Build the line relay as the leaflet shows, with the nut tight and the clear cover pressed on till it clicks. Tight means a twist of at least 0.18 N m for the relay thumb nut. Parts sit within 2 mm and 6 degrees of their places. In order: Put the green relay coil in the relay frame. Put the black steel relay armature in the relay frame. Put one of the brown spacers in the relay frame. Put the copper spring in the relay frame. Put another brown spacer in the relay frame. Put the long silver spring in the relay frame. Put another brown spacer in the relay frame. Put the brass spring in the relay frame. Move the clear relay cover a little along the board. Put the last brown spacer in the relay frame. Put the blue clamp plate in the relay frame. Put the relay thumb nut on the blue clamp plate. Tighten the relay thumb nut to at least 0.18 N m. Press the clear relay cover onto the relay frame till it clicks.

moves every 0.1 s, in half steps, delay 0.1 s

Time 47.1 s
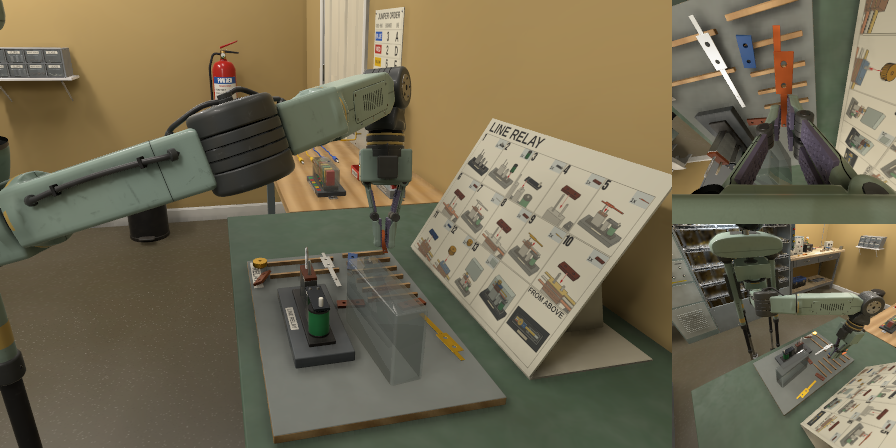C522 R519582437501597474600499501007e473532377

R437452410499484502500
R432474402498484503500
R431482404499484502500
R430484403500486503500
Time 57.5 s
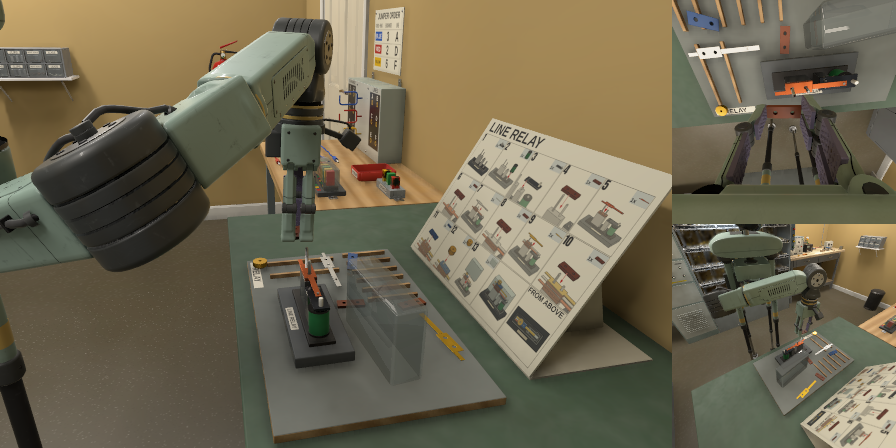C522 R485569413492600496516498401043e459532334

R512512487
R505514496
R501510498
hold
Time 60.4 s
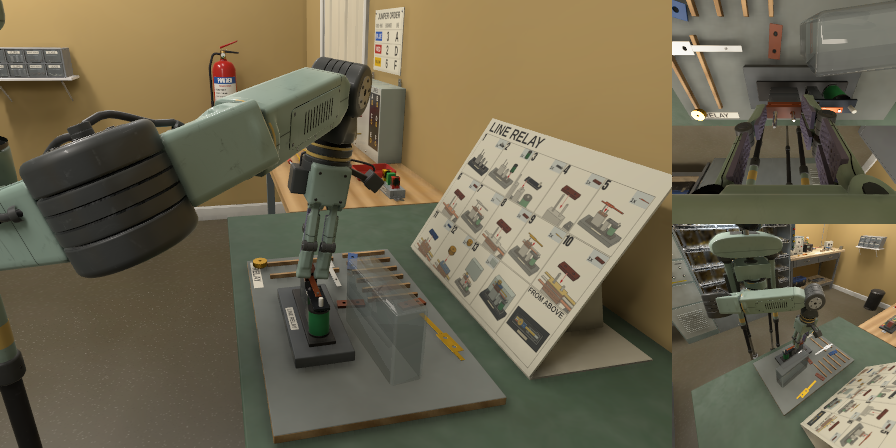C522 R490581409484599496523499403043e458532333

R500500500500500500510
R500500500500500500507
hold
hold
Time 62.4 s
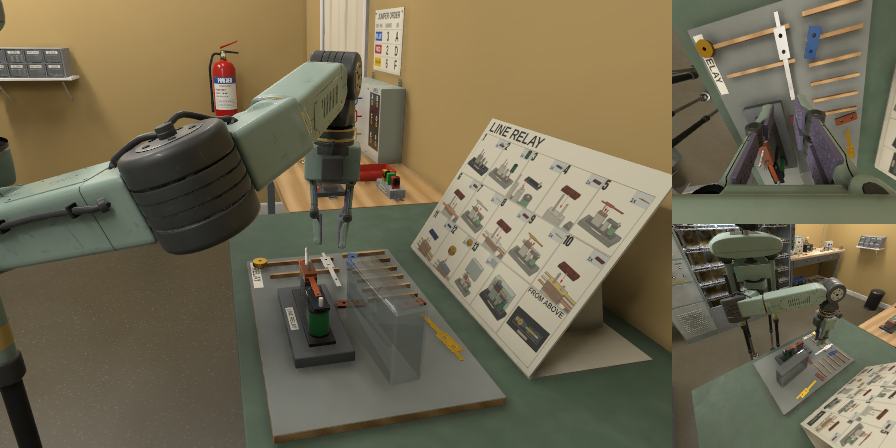C522 R497581432499600499599501512026e468536349

R509566529502474497500
R504550518
R499528504
R500514500
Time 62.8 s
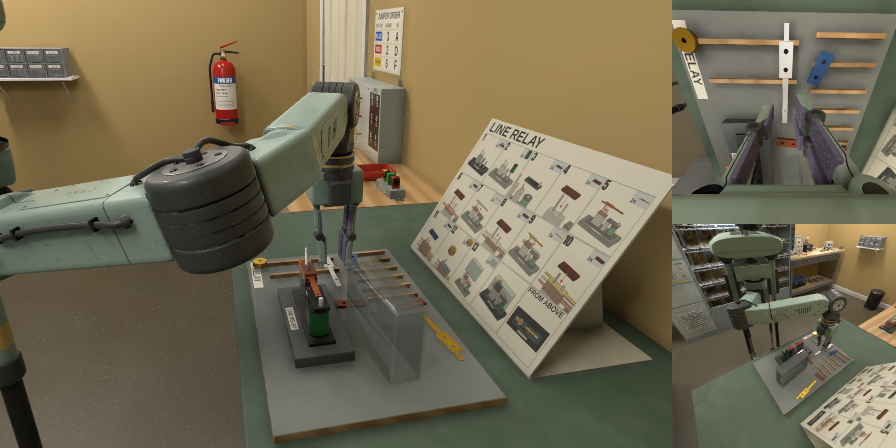C522 R498591437500600500597500523026e470541351

R501506498
hold
hold
hold
R503508500500500500492
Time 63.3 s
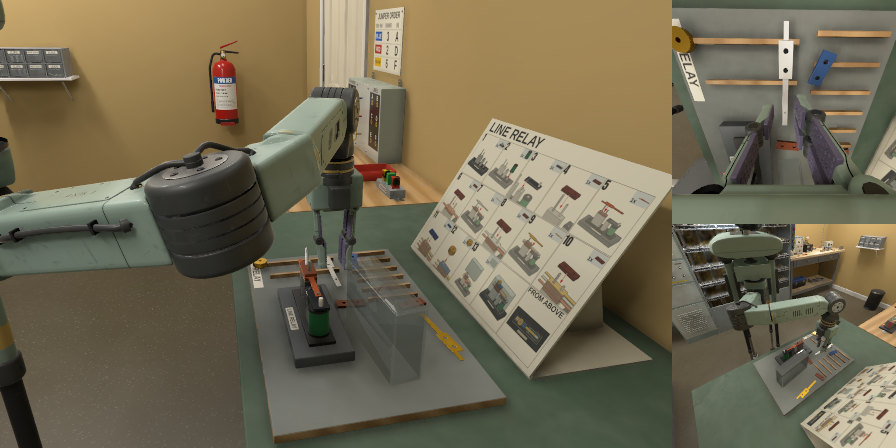C522 R498593436501600500597499523026e470542351

R503518500
R503524500
R501522498
R501520498498502499500
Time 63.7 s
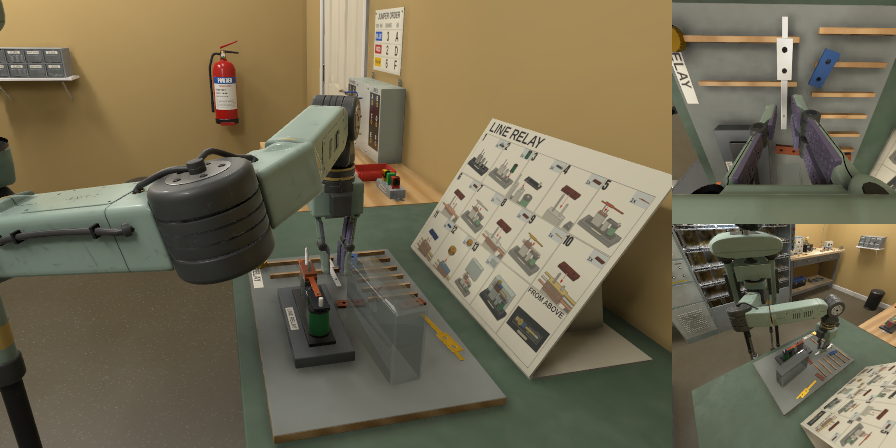C522 R499596436501600500597499523018e471543351

R500518500498502499482
R499510502500500500500
hold
hold
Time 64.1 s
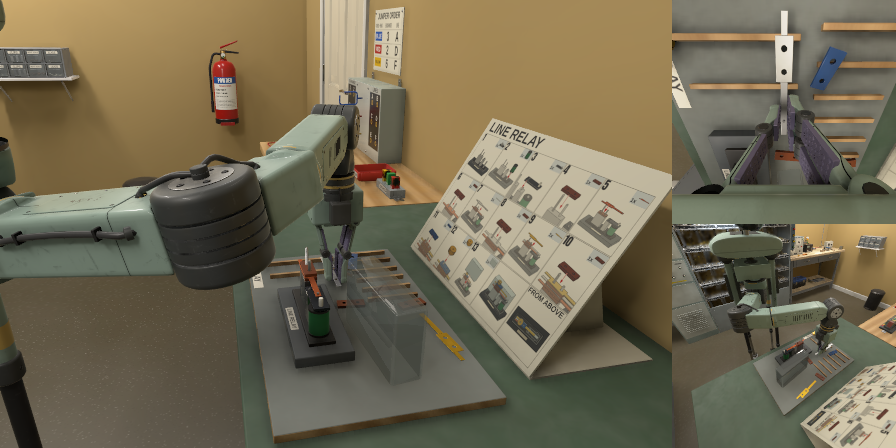C522 R499599436501600499597499522008e471545351

hold
hold
hold
hold
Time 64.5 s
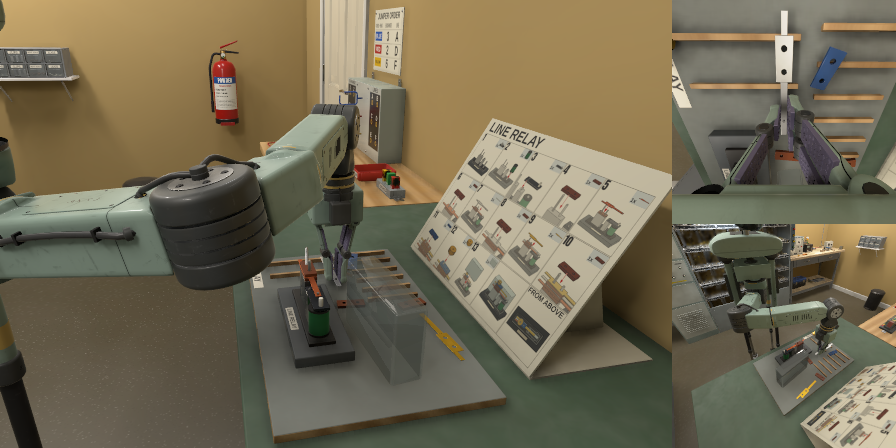C522 R499599436501600500597499523007e471545351

hold
hold
R500498500
R500486500
R500470500
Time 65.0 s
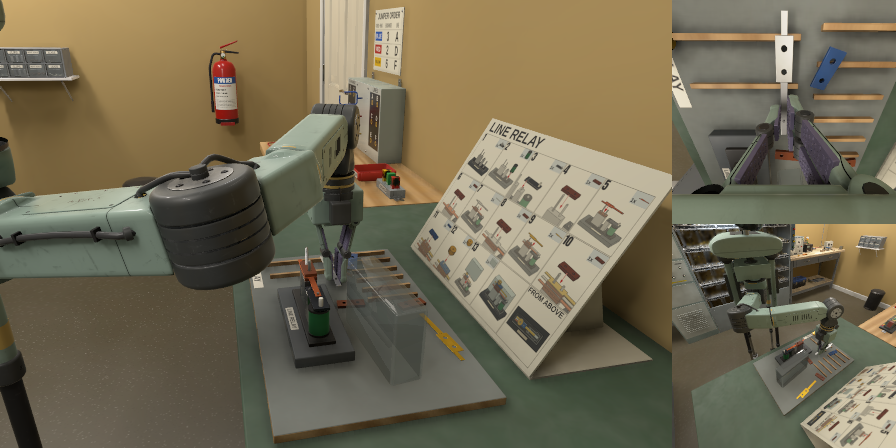C522 R499599436501600500597499523007e471545351

R501440498
R500414493
R495398469
R490400441
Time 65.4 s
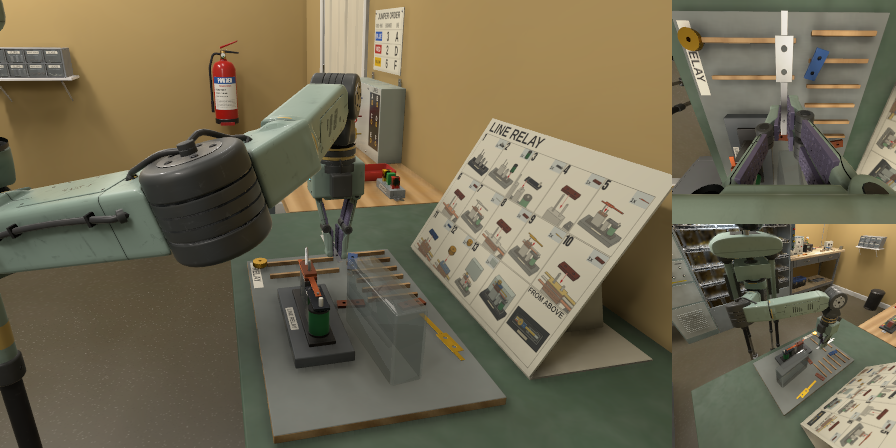C522 R499585435501600500597499523007e470539351

R487426409
R483454387
R481478373
R480488377e428486409
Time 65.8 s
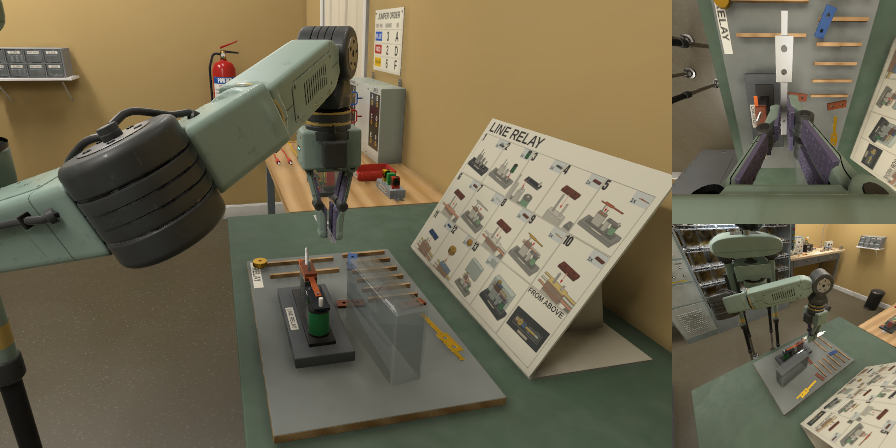C522 R496571416502600500597498523007e461533338

R483496397e433486425
R486500421e448494445
R492508453
R498514476
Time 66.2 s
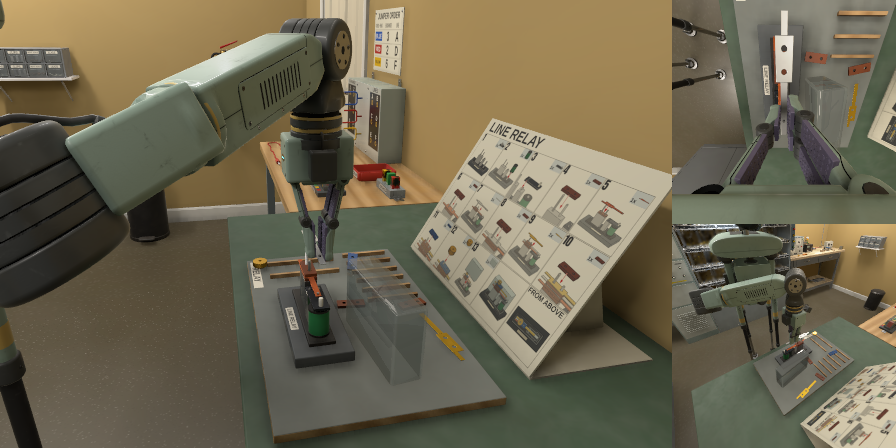C522 R492570395501600500597499523007e447532320

R499514492499500502500
R500510497
hold
hold
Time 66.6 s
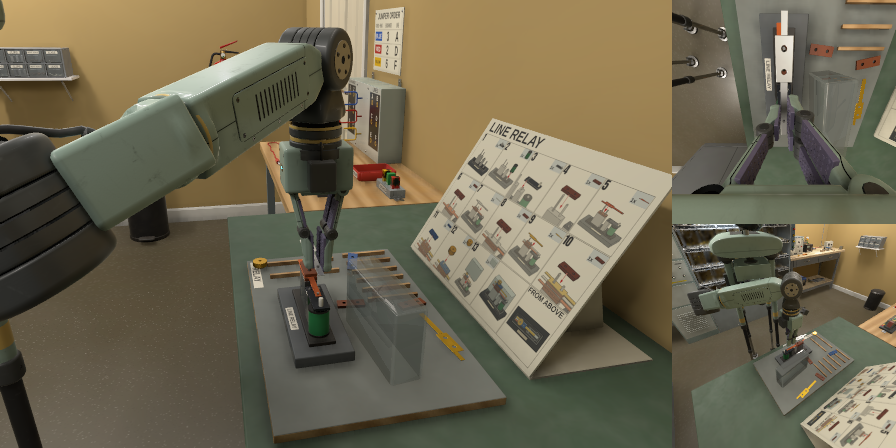C522 R492572394500600499597500523007e447533320

hold
R500502500
R500506500502500501500
R500508500
R500508500
R500506500
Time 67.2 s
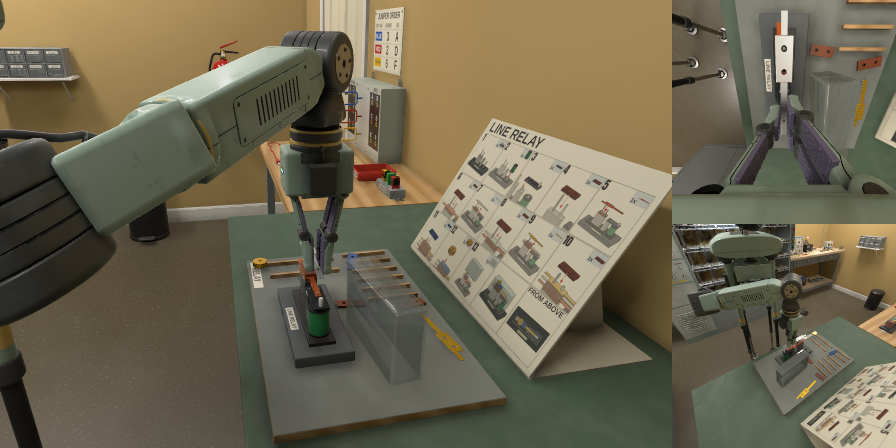C522 R492573394500600500597500523007e447534319

R500506500
R500508500
R500508500
R500510500
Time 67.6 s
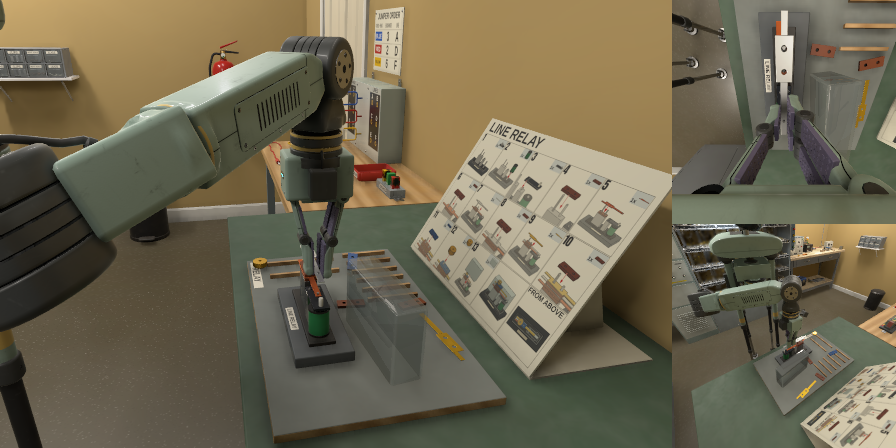C522 R492575394500600500597500523007e447535319

R500510500
R500512500
R500510500
R500510500
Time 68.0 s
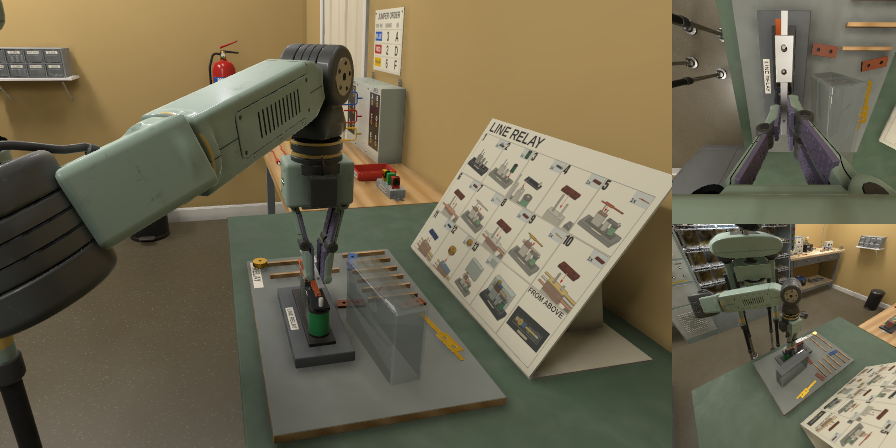C522 R492577394500600500597500523007e447536319

R500510500
R500512500
R500512500
R500510500
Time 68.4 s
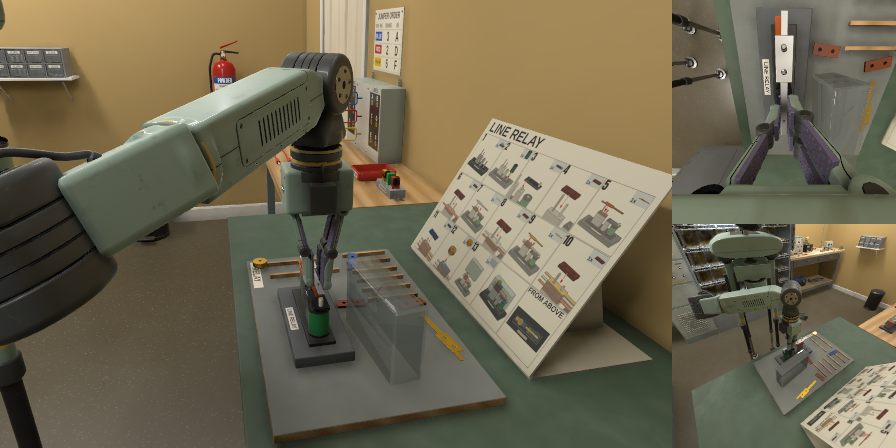C522 R492579394500600500597500523007e447537318

R500506500
R500504500
hold
hold
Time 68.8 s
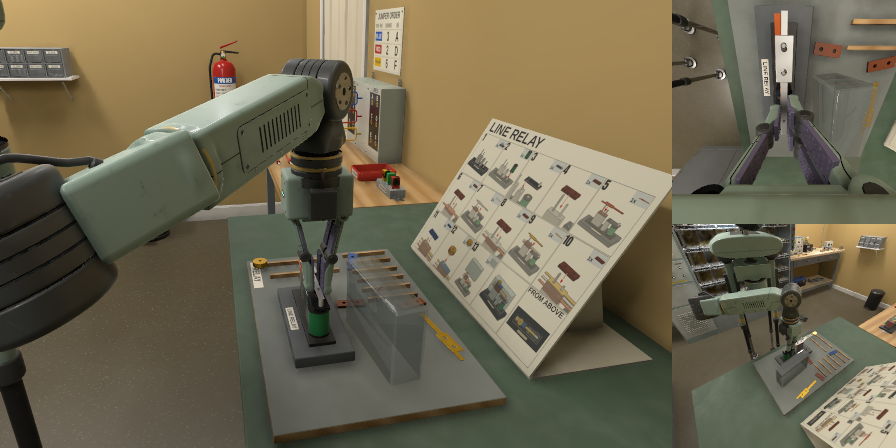C522 R492581394500600500597500523007e447537318

hold
R500500500500500500510
R500500500500500500507
hold
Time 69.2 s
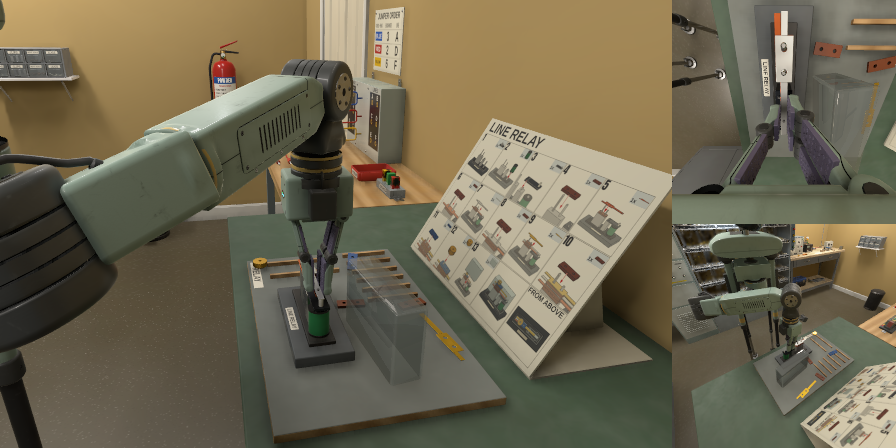C522 R492581394500600500597500523012e447537318

hold
R500494500
R500482500
R506464505
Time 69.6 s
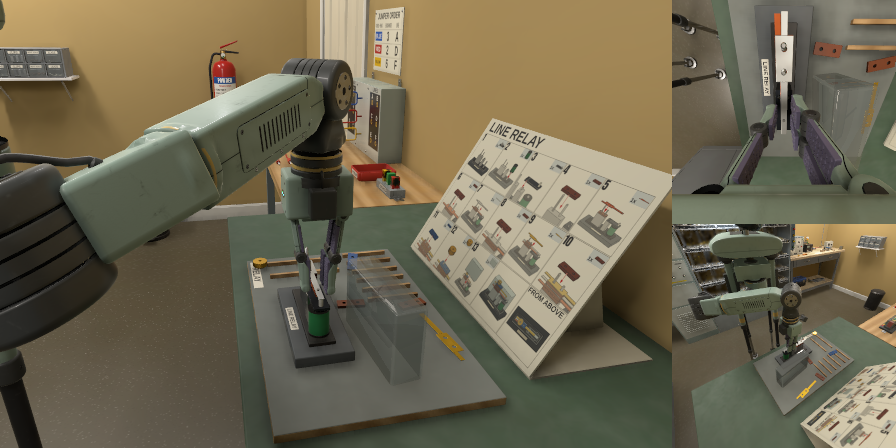C522 R492579394500600500597500523016e447537318

R518446513
R522448514500510500540
R519468511500530500540
R516488509500552500540
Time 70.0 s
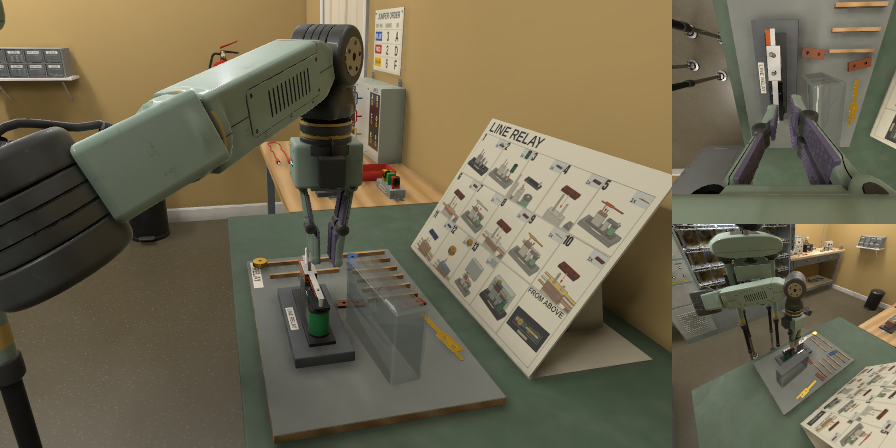C522 R495571396500600500598500518016e449532322

R516496509500566500540
R519496511500572500537
R525496513500576500500
R529496518500574500500
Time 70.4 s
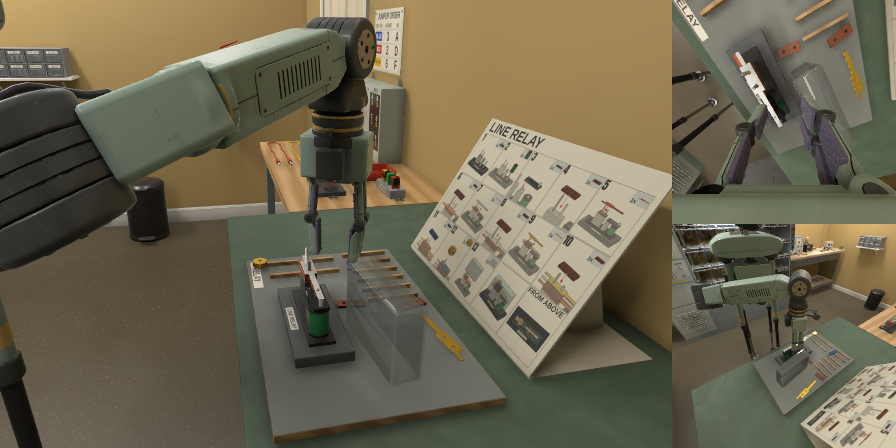C522 R499569399500600500596500471047e449527325

R530498519498574499500
R533498519498576499500e523500529
R533498519500576500500e526508526
R533498519500574500500e520498527
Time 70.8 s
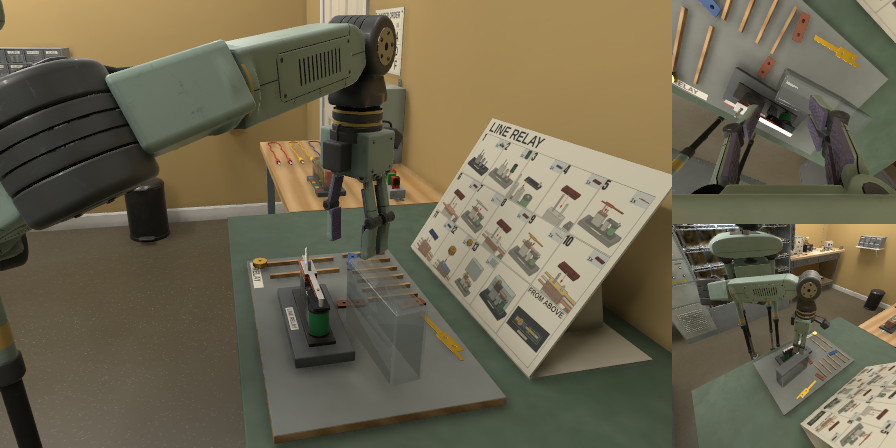C522 R506569403499600500567500426062e452523331

R532498521500574500500e519498528
R532498521498574499500e521510525
R533500519500574500500
R530498519500576500500
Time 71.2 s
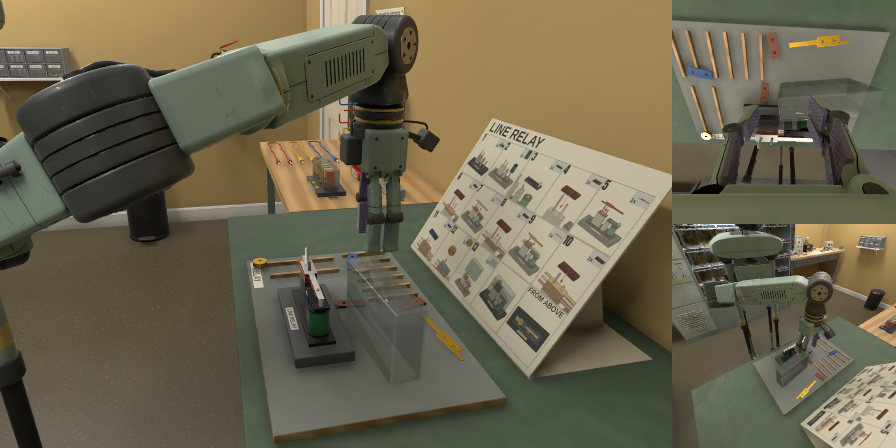C522 R513568407499600500513500401062e458524339

R529498518498574499500
R527500517500574497500e519506526
R526504516501574498500e520516520
R525508513500576500500e513506519
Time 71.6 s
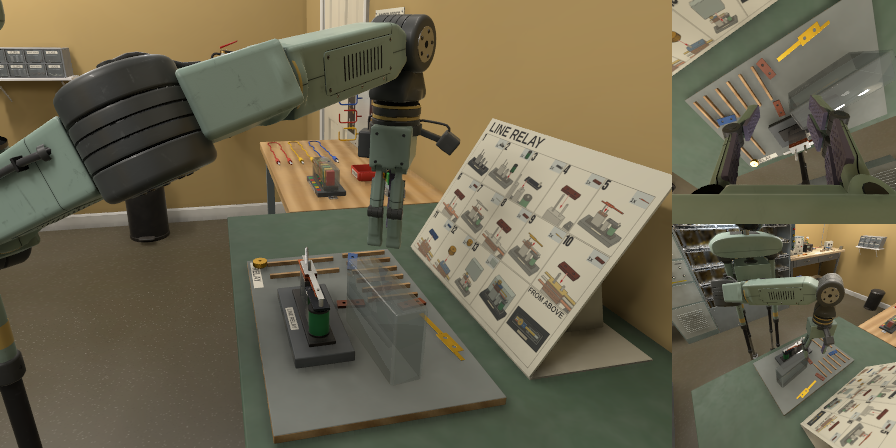C522 R518568410499600500467500406062e460522343

R522506511498574499500e506492522
R518506513498574499500e506494519
R517508510500574500500e512512514
R522530514500562500500e519526514
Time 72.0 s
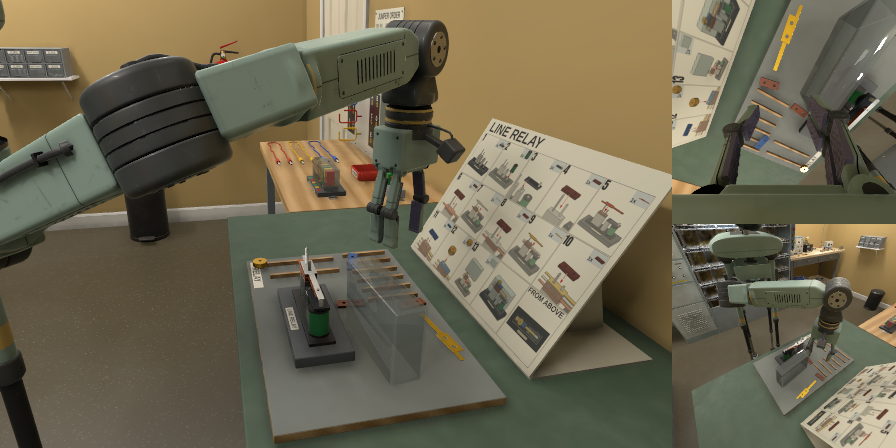C522 R523570413499600500423499436062e462523348

R535566520501538498500
R534590522501518498500
R521596512
R506578502
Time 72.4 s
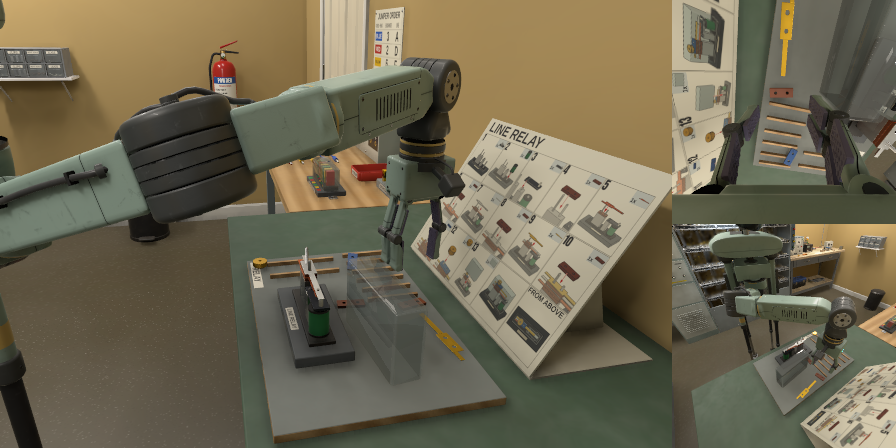C522 R529584417499600500409499458062e467530351

R500550500
R500526500
R500512500
hold
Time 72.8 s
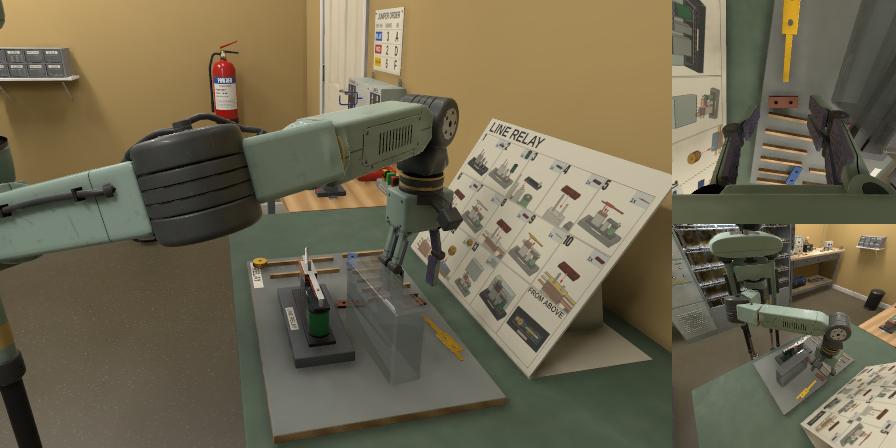C522 R529593417500600501410500457062e468535350

hold
R500500500
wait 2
R501510498500500500492
R501518498
R501524498
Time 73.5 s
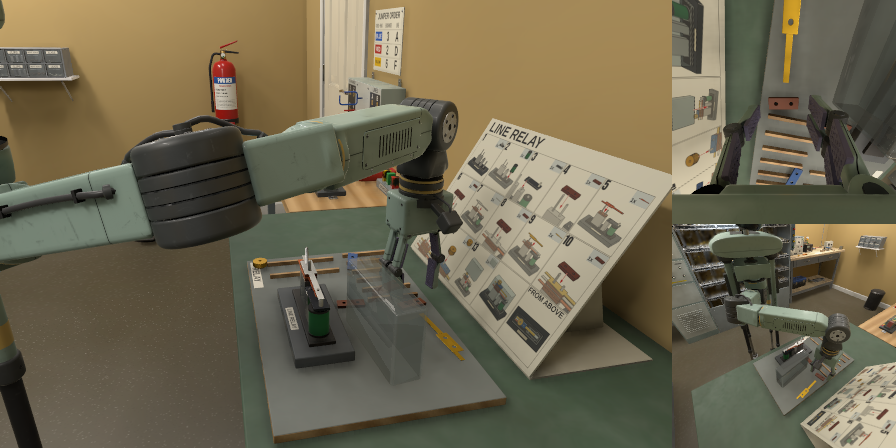C522 R529595417500600501410500457058e468536350

R501522498
R501520498
R500516500500500500483
R500510500
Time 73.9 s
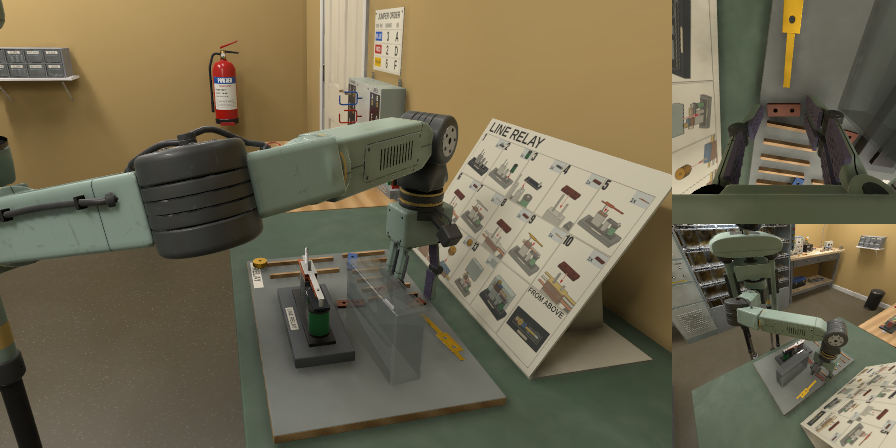C522 R530599416500600501410500457053e469538349

R500504500
hold
hold
hold
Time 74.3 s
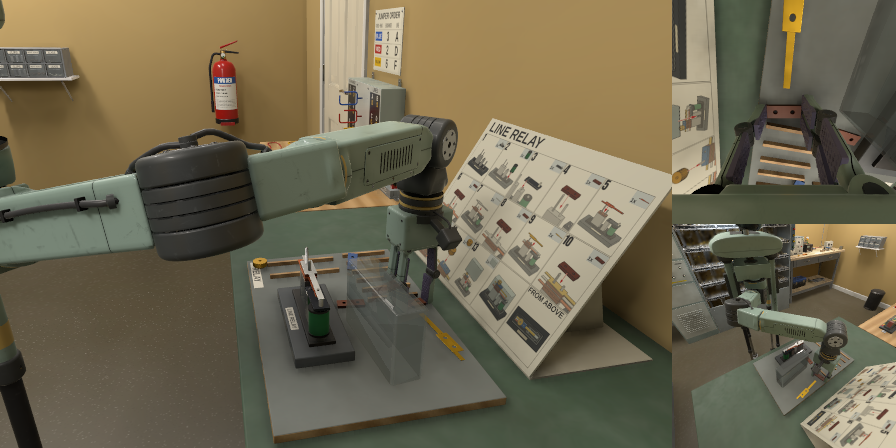C522 R530600416500600501410500457043e469538349

R500500500500500500490
hold
hold
hold
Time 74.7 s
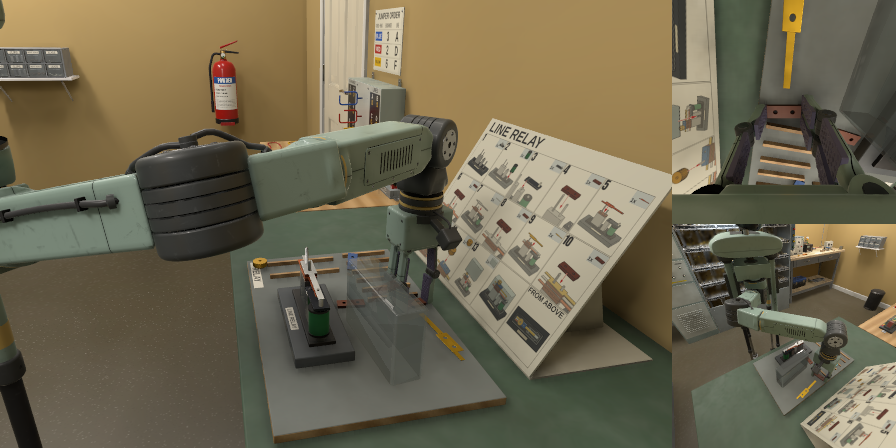C522 R530600416500600501410500457043e469538349

hold
R500488500
R500474500
R500446500
R497422500
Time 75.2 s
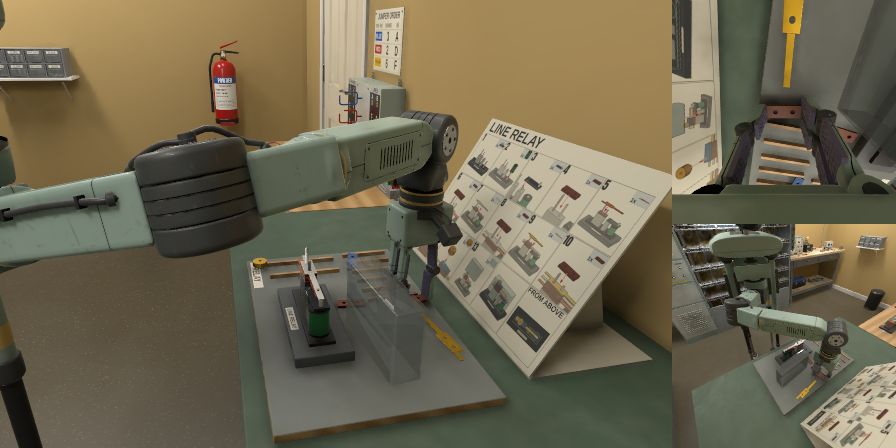C522 R530598416500600501410500457043e468537349

R488402499
R476396495499496502500
R465414494499478502500
R456444493500458500500
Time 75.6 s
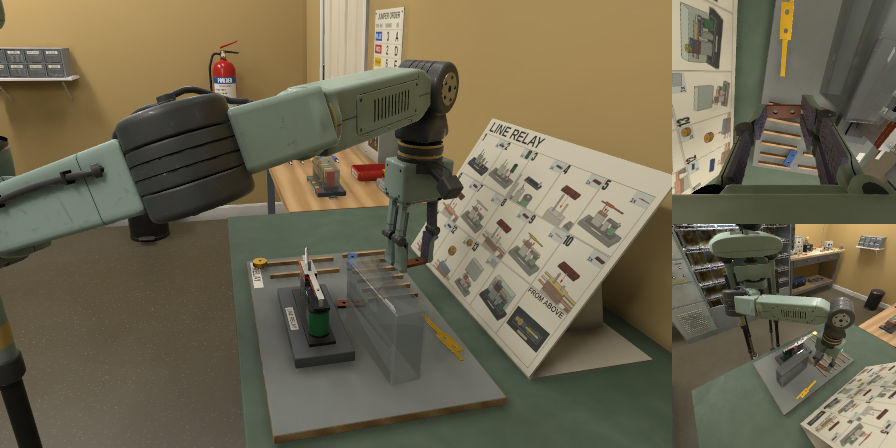C522 R527579416500600501410500456043e466528350

R449468493500440500500
R444480489499432502500
R437488489499428502500e484510461
R431494487499428502500
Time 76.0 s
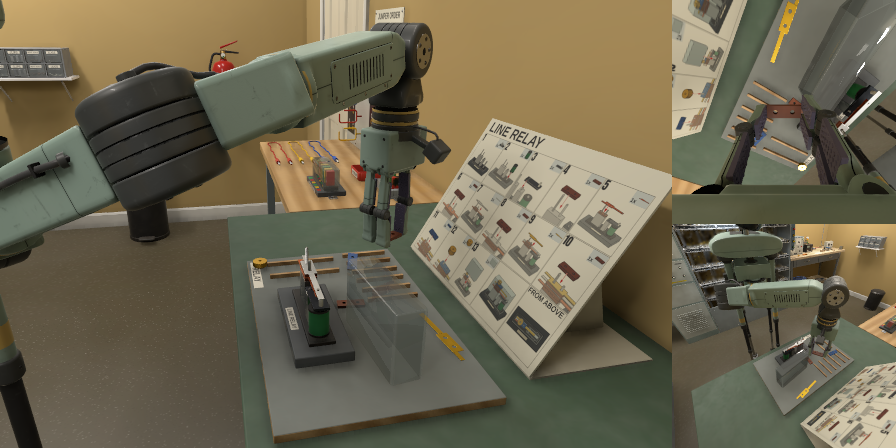C522 R517570414500600500433500426043e461524345

R426498486499426502500
R423498487500426503500
R425498488500430503500
R431498487500434503500
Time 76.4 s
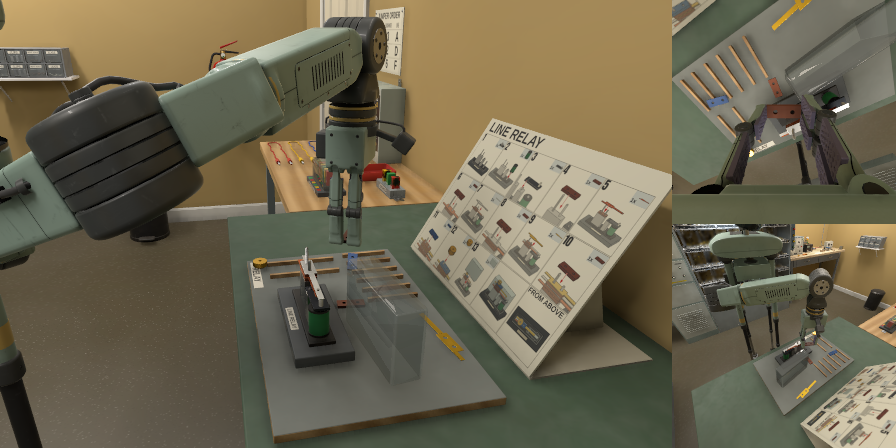C522 R502569412500600500479500402043e457527336

R445500490499446502500
R462504495499458502500
R480510498499478502500
R488514499502492501500
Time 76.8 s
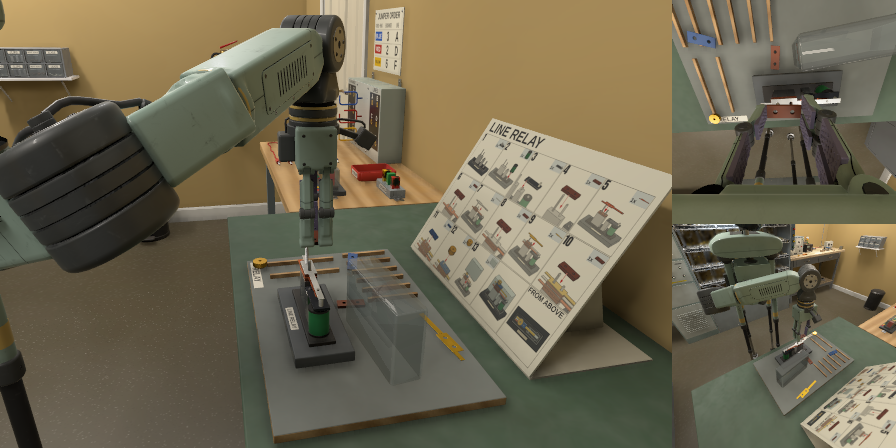C522 R490569409500600499522499402043e455531330

R496514499
R498508499
R500504500
hold
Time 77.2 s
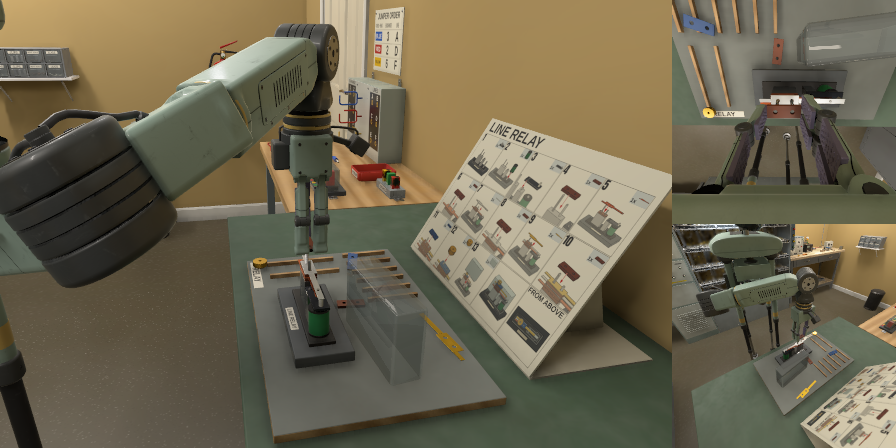C522 R489571409500600500523500403043e454532329

hold
hold
R501500498
R502504497
R502506497501502498500
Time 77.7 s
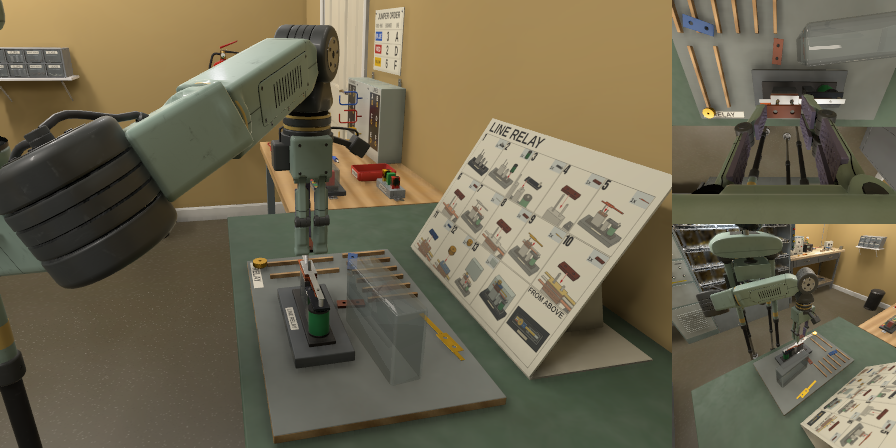C522 R489572409500600500523500403043e454532329

R501508498
R500506500
R500506500
R502508501
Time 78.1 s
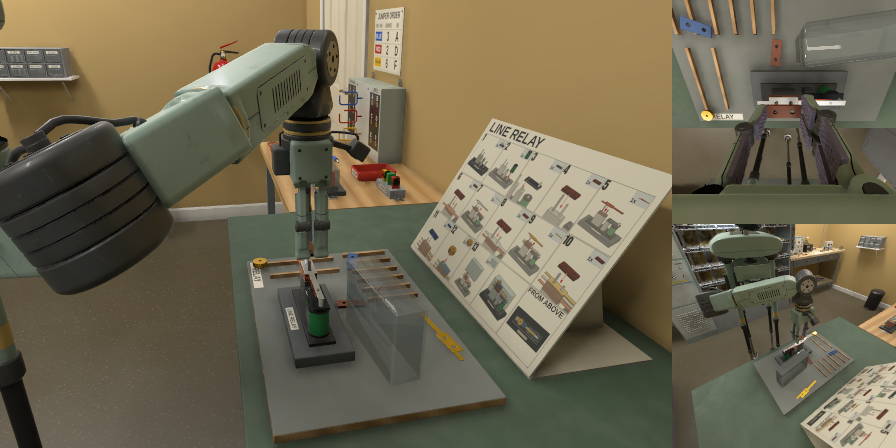C522 R489573409500600500522500402043e454533328

R500510500
R500512500
R500512500
R500510500
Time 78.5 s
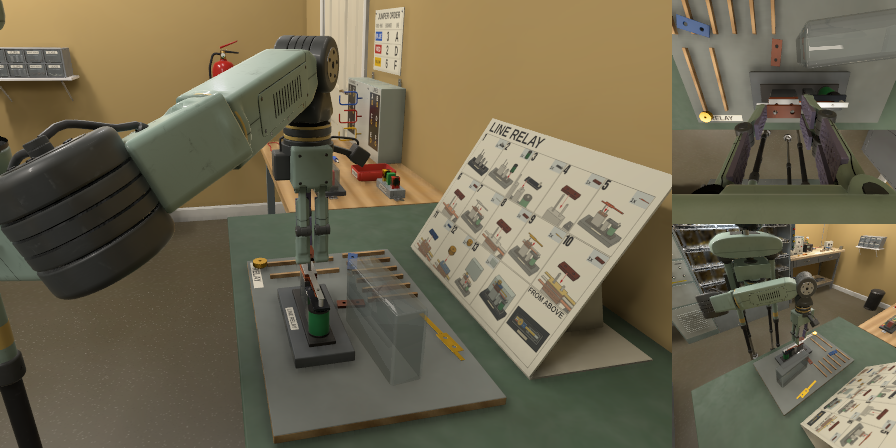C522 R489575409500600500522500402043e454533327

R500510500
R500510500
R500510500
R500510500e504510501
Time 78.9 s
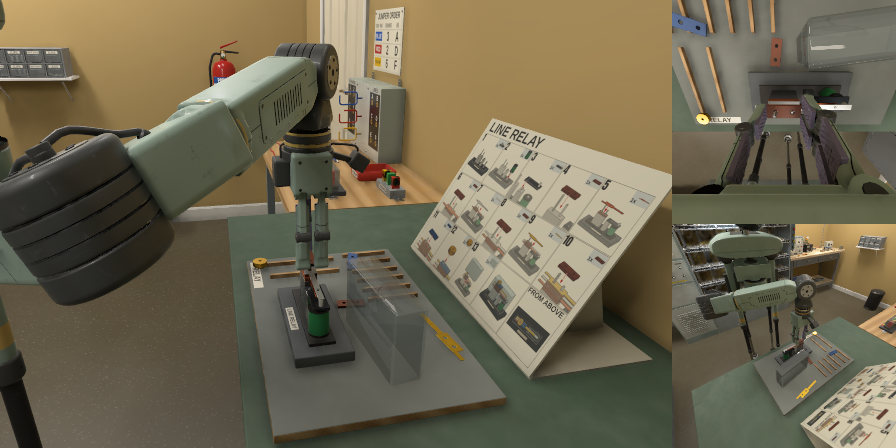C522 R489577409500600500522500402043e454534327

R500510500
R500510500
R500508500
hold
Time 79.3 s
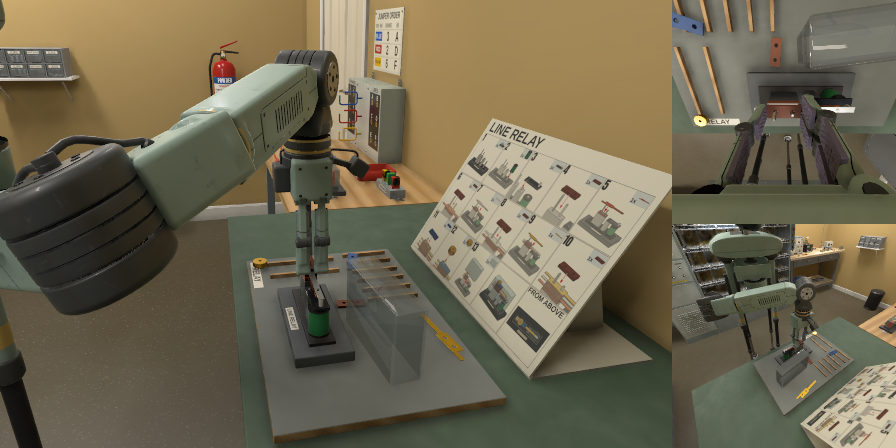C522 R489579409500600500522500402043e455536327

R500502500
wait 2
R500500500500500500510
R500500500500500500507
hold
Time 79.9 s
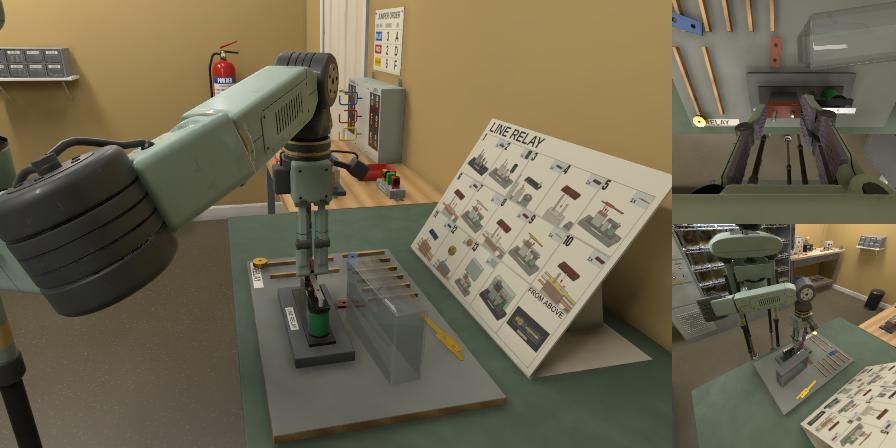C522 R489579409500600500522500402045e455536327

hold
R500494500
R500482500
R508470499500502500476
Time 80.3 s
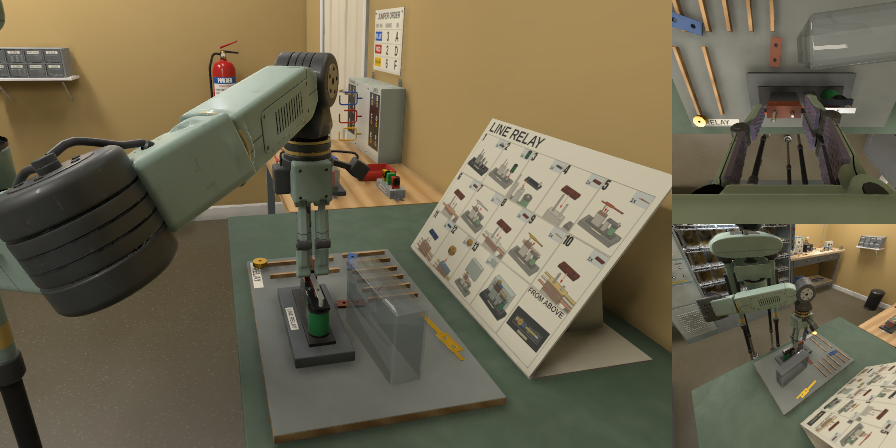C522 R489579409500600500522500402050e455536327

R521462498500508500500
R537466497499526502500
R551476497499552502500
R565488495500570500500
